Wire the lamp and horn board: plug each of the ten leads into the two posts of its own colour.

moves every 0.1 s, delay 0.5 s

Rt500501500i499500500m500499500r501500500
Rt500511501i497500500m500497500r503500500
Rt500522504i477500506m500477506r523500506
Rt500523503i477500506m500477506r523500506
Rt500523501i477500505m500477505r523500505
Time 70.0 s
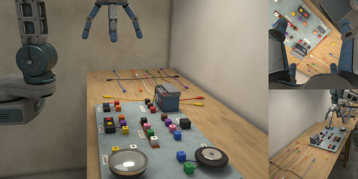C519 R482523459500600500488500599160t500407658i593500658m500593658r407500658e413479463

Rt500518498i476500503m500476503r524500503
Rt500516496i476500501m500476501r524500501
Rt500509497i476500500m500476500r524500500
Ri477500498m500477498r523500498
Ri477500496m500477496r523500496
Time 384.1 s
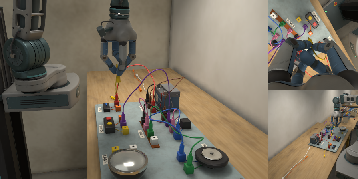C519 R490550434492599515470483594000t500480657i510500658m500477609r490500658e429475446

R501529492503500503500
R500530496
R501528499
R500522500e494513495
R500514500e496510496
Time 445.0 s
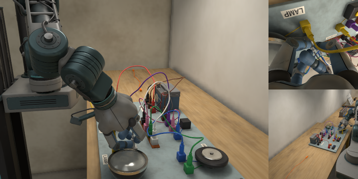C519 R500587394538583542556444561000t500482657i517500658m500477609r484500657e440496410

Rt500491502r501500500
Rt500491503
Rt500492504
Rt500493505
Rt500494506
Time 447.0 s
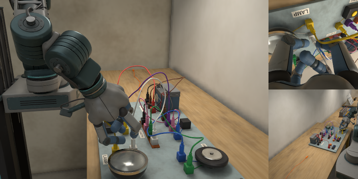C519 R494573387544583534555446564000t500476657i522500658m500477609r478500657e432489414

R507474551489491510500
R508488560494491506500
R508497563497491504500
R508500563497492504500e487495537
R508500562498492503500
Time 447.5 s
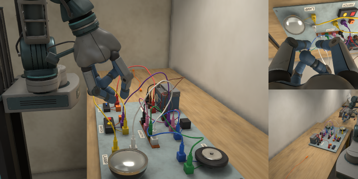C519 R491546391531594512554472579000t500480657i522500657m500477609r478500657e429477435

R507500562498492503500
R507500562499492503500
R508500562499491503500
R507500561499491503500
R507501561499492503500
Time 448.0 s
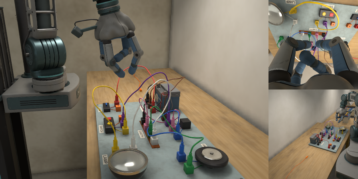C519 R495543423522597508543483588000t500480657i522500657m500477609r478500657e423472458

R508501562499492503500
R508500562499492503500
R507500561499492503500
R507501561499492503500
R508501562499491503500
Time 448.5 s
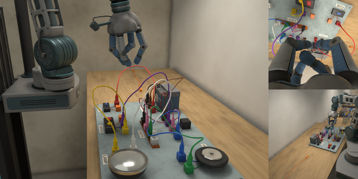C519 R498543456516598508530488595000t500480657i522500657m500477609r478500657e419474467

R508503562499491503500
R507508560500492503500
R507514559501492502500
R507523556501492502500
R507531552501493502500
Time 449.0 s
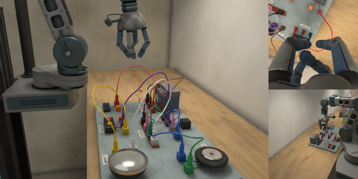C519 R502543489509599507516492598000t500480657i522500657m500477609r478500657e426475470

R506538547501493502500
R505543543501493501500
R505545540502494501500
R505545537502495501500
R504540531502496501500
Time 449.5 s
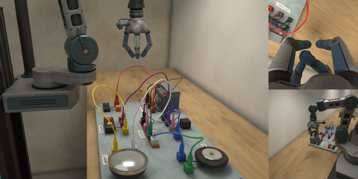C519 R506553520503600507502493600000t500480657i522500657m500477609r478500657e443473479

R503532525502496500500
R503522518
R502514511501499500500
R501507505501499500500
hold
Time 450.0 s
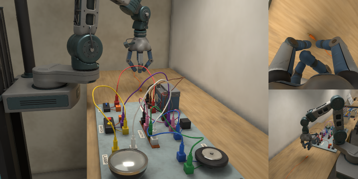C519 R508576541499600508492491599000t500480657i522500657m500477609r478500657e461474496

hold
hold
Rt500485500
Rt500480500
Rt500479500
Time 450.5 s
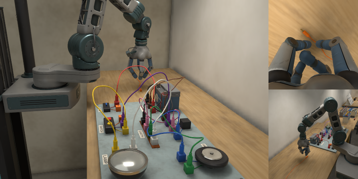C519 R509583547499599510489490599000t500480657i522500657m500477609r478500657e466475502

Rt500480500
Rt500487500
hold
hold
hold
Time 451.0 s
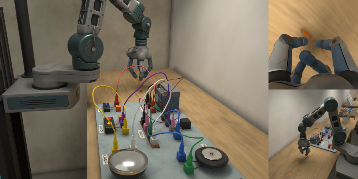C519 R509583547499599510489490599000t500462657i522500657m500477609r478500657e466475502

hold
R500506500
R501513501500501500500
R501520501
R500523501
R500520501500501500500
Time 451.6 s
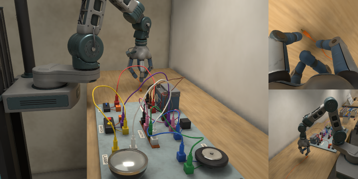C519 R509583547499599510489490599009t500449657i522500657m500477609r478500657e466475502

R500516500
R500513500
R500510500
R500506500
hold
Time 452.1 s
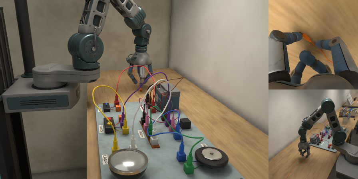C519 R509592547498599510490490599009t500449657i522500657m500477609r478500657e471477507

hold
Ri491500500r509500500
Rt500499501
Ri491500500r509500500
Ri491500498r509500498
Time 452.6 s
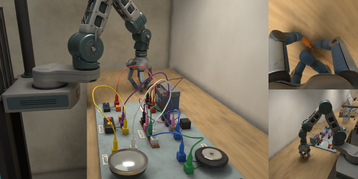C519 R509596547499600510490490599009t500449657i522500657m500477609r478500657e473478509

Rt500499501
Rr504500499
Rt500499500
Ri497500499
Rt500499499
Ri497500499
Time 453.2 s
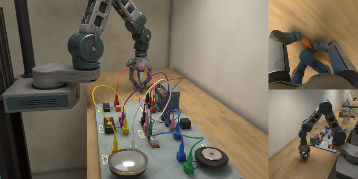C519 R509596547499600509490491599009t500449658i511500657m500477609r490500657e473478509

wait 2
R500495500t500499501
R500488500
R500479500t500500501
R500473500t500501500
R500476500
R500483500
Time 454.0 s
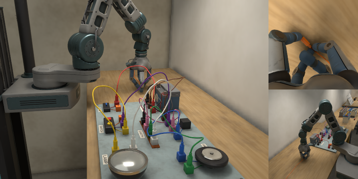C519 R509596547499600509490490599010t500448657i510500657m500477609r490500657e473478508

R500491500
hold
hold
hold
Rt500522500
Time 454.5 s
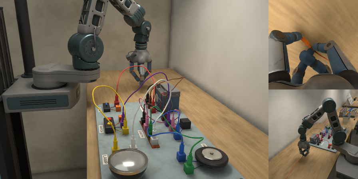C519 R509585547499599510490490599010t500448658i510500657m500477609r490500657e467475503

Rt500519502
Rt500519502
Rt500519499
Rt500514498
Rt500515496
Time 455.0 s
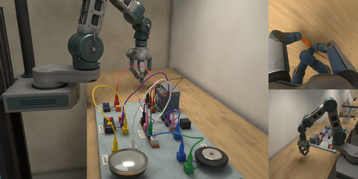C519 R509584547499599510490490599005t500453658i510500657m500477609r490500657e467475503

Rt500512495
hold
Rt500502498
Rt500496500
Rt500495502
